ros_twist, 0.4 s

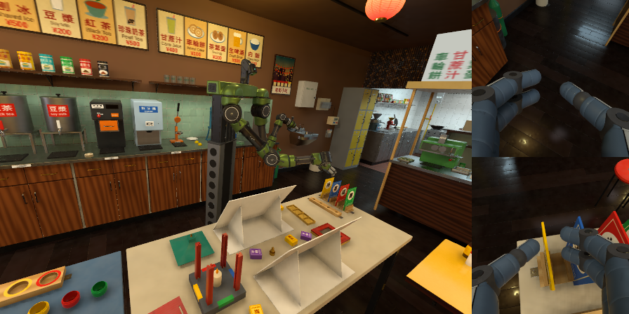R 681 234 214, 48 60 -64, 81 -59 6, 22, tips 0 -20 145, 12 19 147, -12 19 146. L 264 685 410, 9 82 -56, 99 -10 0, 20, tips 0 19 145, 12 -18 147, -12 -18 146. Base. Camera 706 -1282 722, -45 84 -31, 87 50 7

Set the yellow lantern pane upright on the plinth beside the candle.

right_twist: {linear: {x: 0.000, y: 0.003, z: -0.005}, angular: {x: 0.00, y: 0.00, z: 0.00}}
right_gripper: {position: 0.022}
right_thumb: {thumb_x: 0.000, thumb_y: 0.000, thumb_z: 0.000}
right_index: {index_x: 0.000, index_y: 0.000, index_z: 0.000}
right_middle: {middle_x: 0.000, middle_y: 0.000, middle_z: 0.000}
left_twist: {linear: {x: 0.000, y: -0.001, z: 0.001}, angular: {x: 0.00, y: 0.00, z: 0.00}}
left_gripper: {position: 0.020}
left_thumb: {thumb_x: 0.000, thumb_y: 0.000, thumb_z: 0.000}
left_index: {index_x: 0.000, index_y: 0.000, index_z: 0.000}
left_middle: {middle_x: 0.000, middle_y: 0.000, middle_z: 0.000}
cmd_vel: {linear: {x: 0.000, y: 0.000}, angular: {z: 0.000}}
